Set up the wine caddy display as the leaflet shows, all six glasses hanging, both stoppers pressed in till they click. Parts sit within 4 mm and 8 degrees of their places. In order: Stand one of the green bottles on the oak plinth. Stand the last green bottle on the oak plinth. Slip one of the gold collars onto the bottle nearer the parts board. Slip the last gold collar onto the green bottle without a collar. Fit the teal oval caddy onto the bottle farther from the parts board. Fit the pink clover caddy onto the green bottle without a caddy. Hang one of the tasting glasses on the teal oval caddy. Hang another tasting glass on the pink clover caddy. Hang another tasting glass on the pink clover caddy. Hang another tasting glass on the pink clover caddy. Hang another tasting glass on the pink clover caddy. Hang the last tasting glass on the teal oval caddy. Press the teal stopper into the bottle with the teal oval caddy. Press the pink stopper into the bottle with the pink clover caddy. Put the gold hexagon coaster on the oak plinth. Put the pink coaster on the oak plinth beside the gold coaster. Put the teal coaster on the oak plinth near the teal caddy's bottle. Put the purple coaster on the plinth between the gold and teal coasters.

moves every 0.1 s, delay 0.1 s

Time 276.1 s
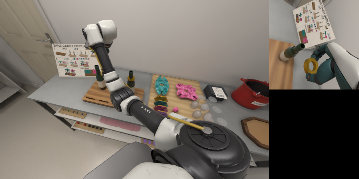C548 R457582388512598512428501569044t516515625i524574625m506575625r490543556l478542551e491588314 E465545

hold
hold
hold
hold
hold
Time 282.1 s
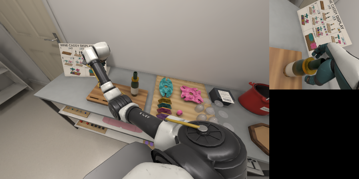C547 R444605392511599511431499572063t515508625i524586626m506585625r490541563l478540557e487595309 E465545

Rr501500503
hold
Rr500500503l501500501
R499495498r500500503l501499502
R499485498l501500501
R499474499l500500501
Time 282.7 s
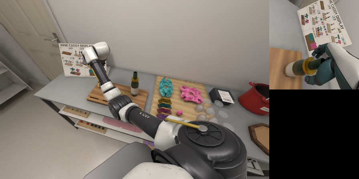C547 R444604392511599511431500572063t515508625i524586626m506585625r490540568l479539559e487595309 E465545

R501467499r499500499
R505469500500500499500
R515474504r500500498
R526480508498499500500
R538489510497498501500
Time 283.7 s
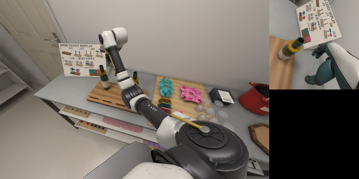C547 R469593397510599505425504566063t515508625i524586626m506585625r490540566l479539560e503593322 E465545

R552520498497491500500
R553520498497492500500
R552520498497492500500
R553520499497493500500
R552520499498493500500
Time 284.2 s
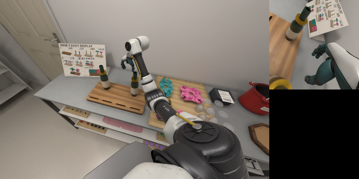C547 R495604396509600502416507554063t515508625i524586626m506585625r490540566l479539560e533601324 E465545

R552520498498494500500
R551521498498495500500
R552520498498496500500
R553520499498496500500
R553520498498496500500
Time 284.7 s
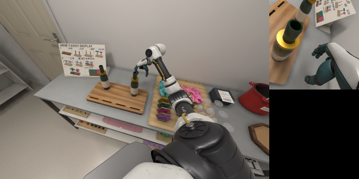C547 R521615396510600499411509545063t515508625i524586626m506585625r490540566l479539560e565597320 E465545

R552521498499497500500
R552521498499497500500
R552520499499497500500
R552519499499498500500
R551519498499498500500
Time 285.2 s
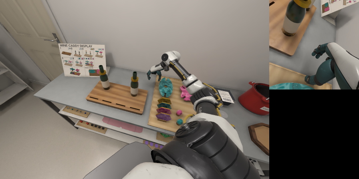C547 R550627395510599497408510539063t515508625i524586626m506585625r490540566l479539560e588583312 E465545

R548518498
R541516498500498500500
R535514498
R527510497500499499500
R519506497500499499500
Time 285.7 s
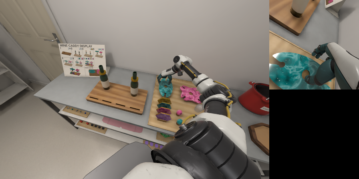C547 R571636395509600497407510536063t515508625i524586626m506585625r490540566l479539560e592579311 E465545

R509502498
R502500498
hold
hold
hold
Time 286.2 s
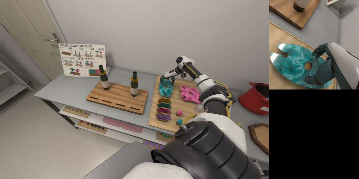C547 R575638395510599497407511536063t515508625i524586626m506585625r490540566l479539560e591579311 E465545

Rt500497500i500505499m500502500
Rt500484499i499519496m500512498r499500509l500500502
Rt500469493i498533489m499523495r497516536l500503524
Rt498465486i497534485m498532489r496557547l496531544
Rt501471483m498529487r496580530l490572531
Rt499485489i499513491r499573502l490578503
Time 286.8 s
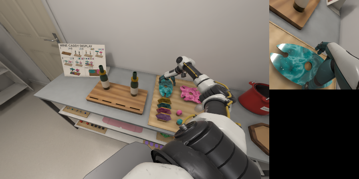C547 R575638395510599497407511536096t515480619i522616616m506608621r488556603l478543586e591579311 E465545

Rt501494494m499512492r502540489l492554480
Rt500498497r502516492l501518487
Rt501502501i500497503m500498503r501499502l504501499
R499504497t500504504i500496504m500496504r500496504l504497503
R499513497t500504504i500496504m500496504
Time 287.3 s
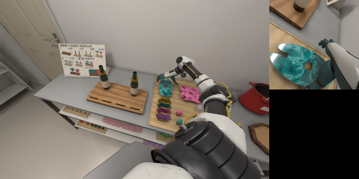C547 R575638395510599497407511536096t515464607i521629608m504629609r488629606l470621589e591579311 E465545

R499519496t500505504i500495504m500495504r500495504
R499520497t500504503
R499518497
R499514498
R499508498t500504502i500496502m500498501
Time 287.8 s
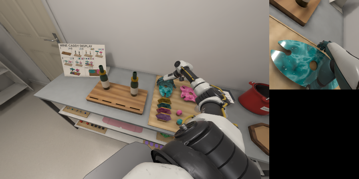C547 R574647394510599496407511535096t515471613i521622614m504622616r488622612l472618592e589585311 E465545

Rt500501500i500501500m499500500
Rt500503502i500497502m500498501
Rt500498499i500501500m500501500
Rt500499499
hold
hold
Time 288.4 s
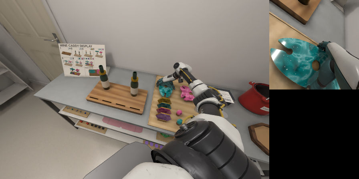C547 R574649394510599497407511536096t514474614i521621615m504621616r488622612l472618592e587586311 E465545

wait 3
Rt501504504i500489507m500490507r500491506l500491508
Rt502512507i500487508m500487508r500489508l500489509
Rt501511507i500486508m500487508r500489507l500488509
Rt501506503i500500499m500494503r500490505l500492505
Rt500497497i500498500
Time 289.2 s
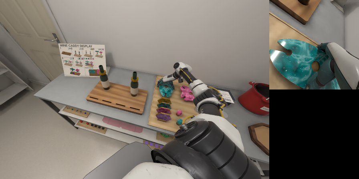C547 R574649394510599497407511536096t515477618i521614620m504610624r488612619l472607600e588586311 E465545

R500499498t500503500i500492503r499500500l501501499
Rt499509502i500490504m500498499r500499500
Rt500514505i500489504m500496500r500498501
Ri499489504
Rt499510503r500496501
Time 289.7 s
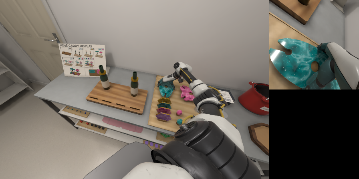C547 R575649394510599497407511536096t516478617i521611621m504606624r487609620l472607600e588586311 E465545

Rr501494502
Rt498508502
Rr501496501
R499498499i500487504r501495501
R499489499
R498476499
R493460500501503500500
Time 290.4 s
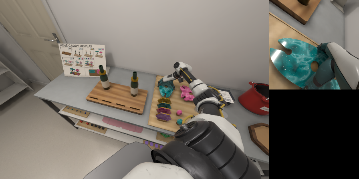C547 R574648394510599496407511536096t517478618i521611621m504605625r488608621l472607600e588586311 E465545

R485449502500506500500
R475447504500510500500
R466450508500514501500t497508502r500497501
R458456510500517501500
R454461512500518500500
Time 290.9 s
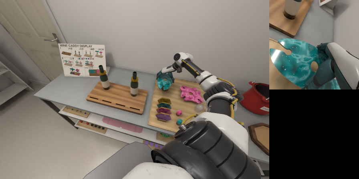C547 R564624398509599495414510550096t516478618i521610621m504605625r488608621l472607600e593575311 E465545

R451465512500519500500
R451466512500520500500
R449466511500520500500
R448467510501520500500
R446469507501520500500
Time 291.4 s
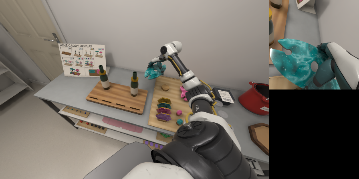C547 R540608404507599492435511575096t516478618i521610621m504605625r487608621l472607600e570590322 E465545

R446471504500521500500t497508502i499490504m501499500r501495501
R444473499500520500500
R443477494500519499500
R443481491500517499500t497507502i499488504r500497501
R442483490500516499500
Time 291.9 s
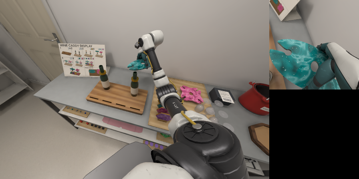C547 R515596405504600491461510592096t516478618i521612621m504605625r488608621l472607600e541595328 E465545

R442485489500515499500
R441486488500515499500
R442488488500514500500t499507502m500499500
R442488488500514500500
R442490487500515499500
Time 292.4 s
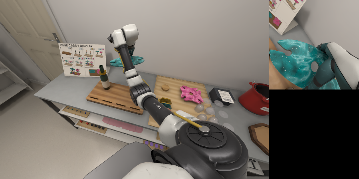C547 R484589400501599490490510599096t515478617i521611622m504605625r487608621l472607600e502589323 E465545

R441492487500517499500
R442497487501517500500
R445502487501518500500
R452506488501517500500t500507502m499499500r500496501
R460508490500515500500
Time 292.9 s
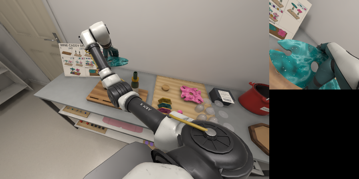C547 R458588396499599490516510598096t515478617i521611622m504605625r487608621l472607600e485581316 E465545

R470507492500512500500
R477506493500510500500r501492502
R486502495
hold
hold
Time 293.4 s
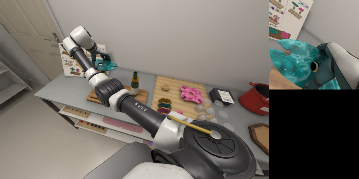C547 R443593393497599490535510593096t517478617i521611622m503604624r487606621l472607600e477573312 E465545

Rt496507502i500490503
hold
hold
hold
R501499499
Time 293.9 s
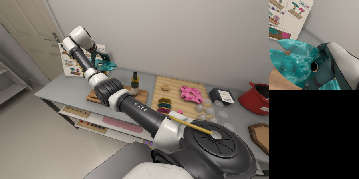C547 R443592393497599490535510593096t517477617i521610622m503604624r487606621l472607600e477572312 E465545

R502501501500499500500
R502503501
R502503500
R501503499t496507502i500492503m501499501
R500503499
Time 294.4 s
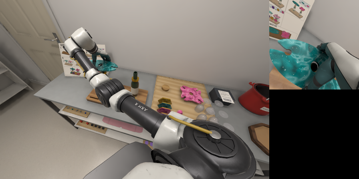C547 R444595394497599490534510593096t516477617i521610622m504604625r487606621l472607600e478574312 E465545

R500504498
R500502498
hold
hold
R500505498500499501500
R500512498
